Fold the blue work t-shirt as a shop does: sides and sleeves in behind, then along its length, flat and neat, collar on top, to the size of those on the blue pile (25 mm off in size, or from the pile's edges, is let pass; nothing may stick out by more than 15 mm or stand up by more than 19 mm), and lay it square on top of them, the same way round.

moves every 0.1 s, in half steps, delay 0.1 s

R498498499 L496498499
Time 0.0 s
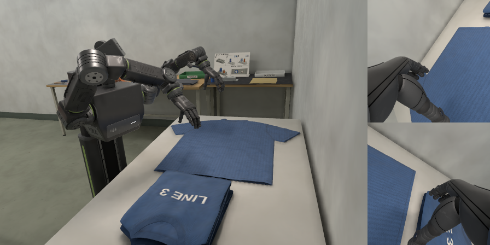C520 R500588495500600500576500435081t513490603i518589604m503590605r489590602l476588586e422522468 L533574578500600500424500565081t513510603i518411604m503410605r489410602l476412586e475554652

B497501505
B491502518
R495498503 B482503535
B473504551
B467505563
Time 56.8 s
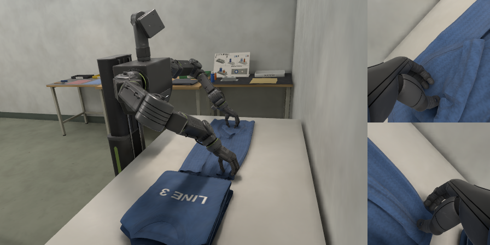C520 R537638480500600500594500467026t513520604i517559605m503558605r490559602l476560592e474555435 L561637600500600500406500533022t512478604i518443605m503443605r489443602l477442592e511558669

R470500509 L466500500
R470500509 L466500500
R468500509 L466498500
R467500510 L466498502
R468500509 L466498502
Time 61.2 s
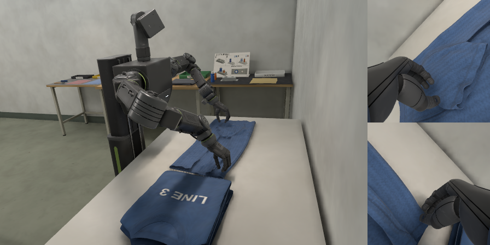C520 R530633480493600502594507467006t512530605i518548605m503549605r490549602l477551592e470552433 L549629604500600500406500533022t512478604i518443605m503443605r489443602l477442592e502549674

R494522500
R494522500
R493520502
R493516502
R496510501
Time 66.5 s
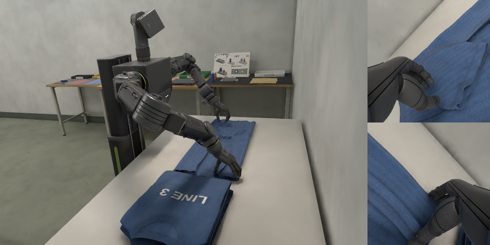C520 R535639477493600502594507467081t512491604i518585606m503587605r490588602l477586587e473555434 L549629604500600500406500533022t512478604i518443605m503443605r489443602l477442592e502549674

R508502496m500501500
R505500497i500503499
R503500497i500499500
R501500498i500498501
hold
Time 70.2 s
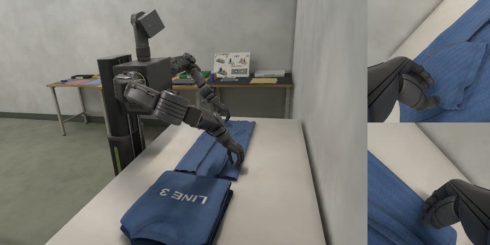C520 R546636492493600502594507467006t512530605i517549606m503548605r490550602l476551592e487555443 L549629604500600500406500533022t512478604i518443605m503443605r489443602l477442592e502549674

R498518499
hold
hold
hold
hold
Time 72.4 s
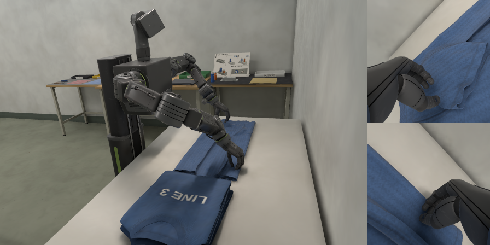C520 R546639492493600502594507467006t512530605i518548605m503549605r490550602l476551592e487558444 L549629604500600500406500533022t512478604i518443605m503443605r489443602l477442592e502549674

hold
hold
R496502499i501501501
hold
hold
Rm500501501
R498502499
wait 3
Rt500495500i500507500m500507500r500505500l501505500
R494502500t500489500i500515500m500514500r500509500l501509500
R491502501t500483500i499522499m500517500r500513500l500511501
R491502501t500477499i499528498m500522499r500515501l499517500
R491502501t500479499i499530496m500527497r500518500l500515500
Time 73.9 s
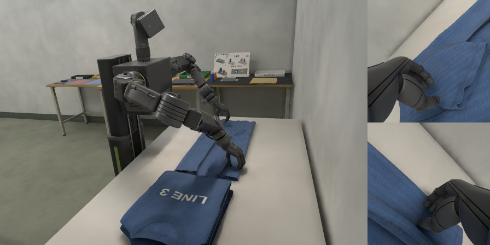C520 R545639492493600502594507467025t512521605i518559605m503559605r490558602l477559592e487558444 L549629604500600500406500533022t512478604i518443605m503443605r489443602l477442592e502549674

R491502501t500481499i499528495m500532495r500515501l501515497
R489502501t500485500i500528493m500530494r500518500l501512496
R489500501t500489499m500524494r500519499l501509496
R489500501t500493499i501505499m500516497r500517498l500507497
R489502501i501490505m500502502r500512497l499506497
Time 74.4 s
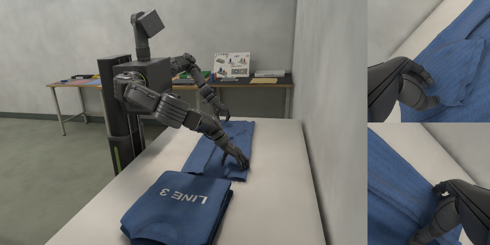C520 R544639492493600502594507467081t513493604i517603597m503601599r490586603l477581589e487558443 L549629604500600500406500533022t512478604i518443605m503443605r489443602l477442592e502549674

R489502503i501487507m500490506l499505497
R489500503i500490505m500485506r499502499
R489500503i500493503m500485505r499499500
R489502503i500494502m500487504r500495501
Ri500495502m500489503r500494502
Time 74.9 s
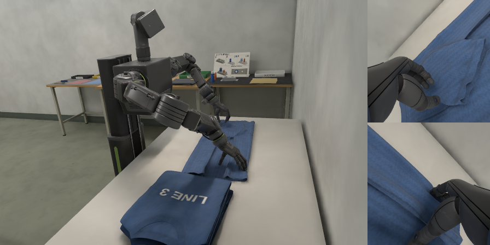C520 R542639493494600502594507467081t512489603i517591603m503595603r489597600l477585587e486558443 L549629604500600500406500533022t512478604i518443605m503443605r489443602l477442592e502549674

R489504501m500491502
R489504501m500492502
R487502502r500499500
R487502502
R487504502i501500500
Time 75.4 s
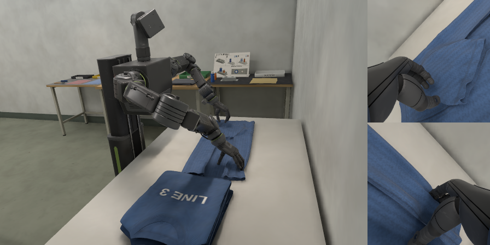C520 R541639493494600502594506467081t512489603i517587605m504589605r489591602l477585587e486558443 L549629604500600500406500533022t512478604i518443605m503443605r489443602l477442592e502549674

R489504503i501501500
R489502501
R489502503i501502499m500496501
R489502503
R489502503i500502499
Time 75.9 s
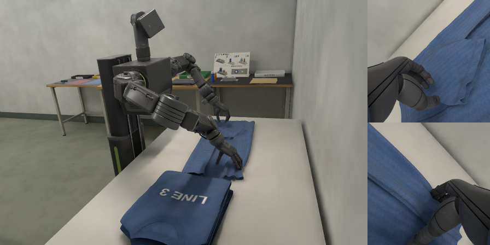C520 R539639494494600502594506467081t512489603i518588605m504588606r489590602l477586587e485559442 L549629604500600500406500533022t512478604i518443605m503443605r489443602l477442592e502549674

R489502503m499497500
R489502501
R489502501
R491502501m500498500
Ri500501499
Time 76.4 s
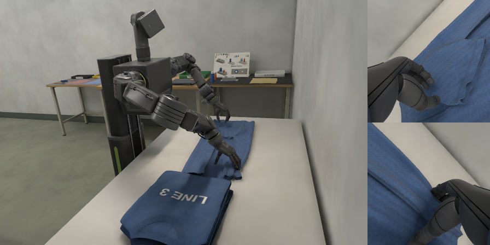C520 R538639495494600502594506467081t512489603i518589604m503588605r489590602l477586587e485559442 L549629604500600500406500533022t512478604i518443605m503443605r489443602l477442592e502549674

hold
Ri500499500m500499501
Ri500497501
Ri500497502
Rm500499501
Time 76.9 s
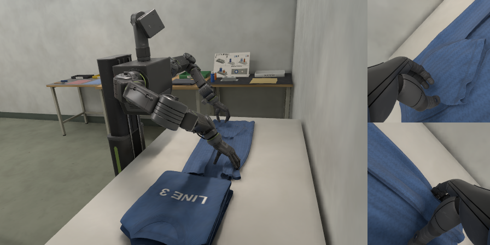C520 R537639495494600502594507467081t512489603i518588604m503589605r489590602l477586587e485559442 L549629604500600500406500533022t512478604i518443605m503443605r489443602l477442592e502549674

Ri500499500
hold
Ri499501499
Rm501500500
Ri500504498
hold
Ri500505498
R498496499500500500500i500505498
R498490499i500506498
R498480499
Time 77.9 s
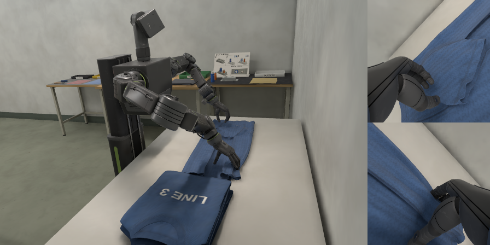C520 R537639495494600502594506467081t512489603i518587605m503589605r489590602l477587586e485559442 L549629604500600500406500533022t512478604i518443605m503443605r489443602l477442592e502549674

R498472499i500503499
R497462497i500499500m500500499
R496454492i500498501
R495448484501500498500
R495444477
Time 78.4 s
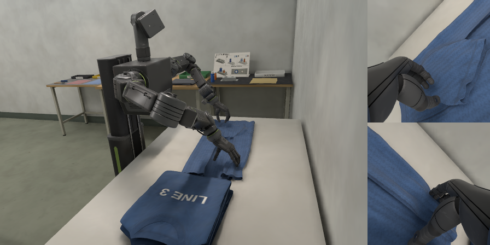C520 R537633494494600502594506467081t512489603i518590604m504589605r489590602l477587586e484556441 L549629604500600500406500533022t512478604i518443605m503443605r489443602l477442592e502549674

R492448466
R489452456499500497500
R484460445
R482466433499500497500
R480474426
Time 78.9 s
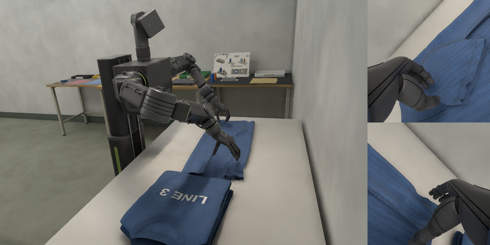C520 R535623487496600501594505467081t512489603i518589604m504589605r489590602l477587586e474549434 L549629604500600500406500533022t512478604i518443605m503443605r489443602l477442592e502549674

R478480424499500496500
R478486426
R480492426
R480494431499500497500e435490481
R480498433
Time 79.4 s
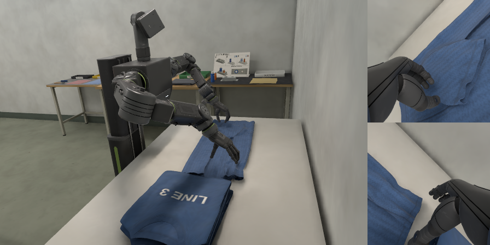C520 R532620472497600501594503467081t512489603i518589604m504589605r489590602l477587586e459547429 L549629604500600500406500533022t512478604i518443605m503443605r489443602l477442592e502549674

R480498437499500497500
R482498439
R482498444
R484498451499500497500
R486498458
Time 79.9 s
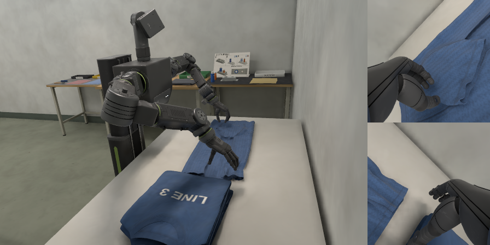C520 R528620460499600501594502467081t512489603i518589604m504589605r489590602l477587586e448547427 L549629604500600500406500533022t512478604i518443605m503443605r489443602l477442592e502549674

R488500467
R489500475
hold
hold
R499498497
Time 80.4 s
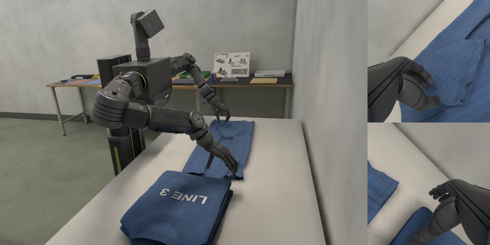C520 R527620455499600500594501467081t512489603i518589604m504589605r489590602l477587586e444547426 L549629604500600500406500533022t512478604i518443605m503443605r489443602l477442592e502549674

hold
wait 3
B500501500
B499507500
B497520500
B495535501
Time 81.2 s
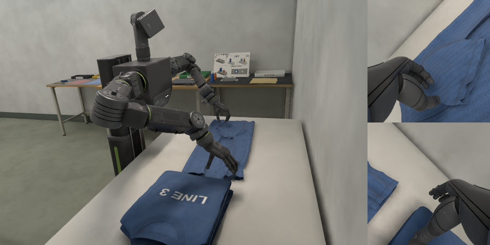C520 R527620455499600501594501467081t512489603i518589604m504589605r489590602l477587586e444547427 L549629605500600500406500533022t512478604i518443605m503443605r489443602l477442592e502549675

B493548501
B491557501
B490561501
B491561501
B492556501
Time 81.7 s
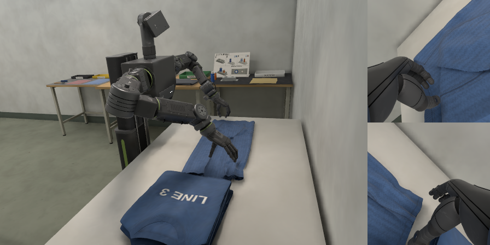C520 R532619480499600500595501468081t512489603i518589604m504589605r489590602l477587586e449547451 L554629630500600500405500533022t512478604i518443605m503443605r489443602l477442592e506549699

B493549501
B494537501
B496523500
B498509500
hold
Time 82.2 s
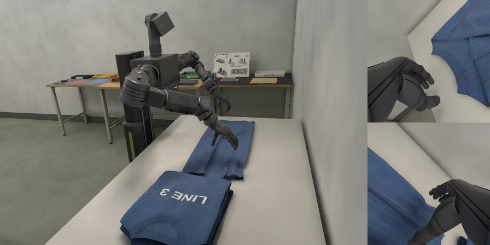C520 R536619503499600500595501468081t512489603i518589604m504589605r489590602l477587586e453547474 L558629653500600500405500532022t512478604i518443605m503443605r489443602l477442592e511549722

hold
hold
hold
hold
hold
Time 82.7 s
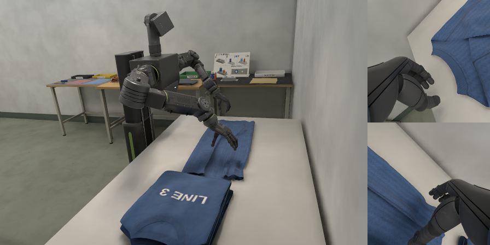C520 R536620502499600500595501468081t512489603i518589604m504589605r489590602l477587586e453547473 L558629652500600500405500532022t512478604i518443605m503443605r489443602l477442592e510549722

hold
R496498513500496500500t500501500i500499500m499497500r500498500l500499501 L503496497500504500500t500501500i500499500m500499500r500499500l500498500
R495496530500490500500t500506501i500493501m499492500r500493500l500495503 L508492494500510500500t500505500i500495500m500495500r500495500l500495500
R495494549500484500500t500512501i500488501m500487500r500488500l500491505 L513490492500516500500
R494492559500482500500t500515501i500486501m500487501r500488500l500491504 L516488488500518500500
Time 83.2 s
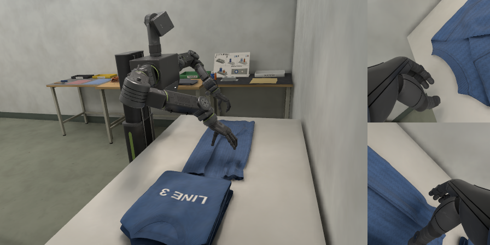C520 R536619504499600500595501469081t513491604i517587605m503586605r489587602l477585587e454547473 L558628652500600500406500534025t512480604i518442605m503442605r489441602l477439592e510549722

R493492567500478500500t500513500i500488500m500487500r500488500l500491503 L517486487500522500500
R493492573500476500500t500512500i500488500m500488500r500487500l500490501 L520484483500524500500
R493492582501474498500t500512500i500489500m500489500r500488500l500488501 L522484484500526500500
R493492588501472498500t500506500i500498500m500499500r500493500l500494500 L525484481498528499500
R492492596502470501500t501516497i500494499m500497499r500495500l500495500e554492509 L530484480498530499500e508506496
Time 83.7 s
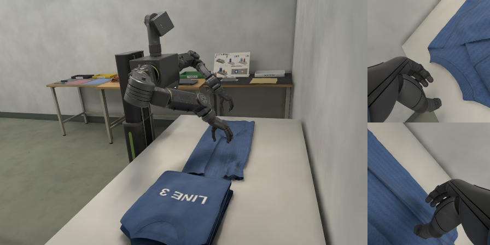C520 R535618516499600500599501483042t513511605i517566605m503566605r489567602l477568592e458547474 L562626649499600500412499547032t512483604i518438605m503439605r489438602l477437592e511549721

R493494601502468501500t500501500i500497500m500497500 L530484480499532497500
R495494608500466500500t500504500i500495500m500497500 L532486479500534500500
R495494612500464500500t501514497i500490498m500494499 L533488477500536500500
R496496618500462500500t500501500i500499500m500499500 L533488475500538500500
R494496622502460501500t500495501i500503501 L534488473500540500500
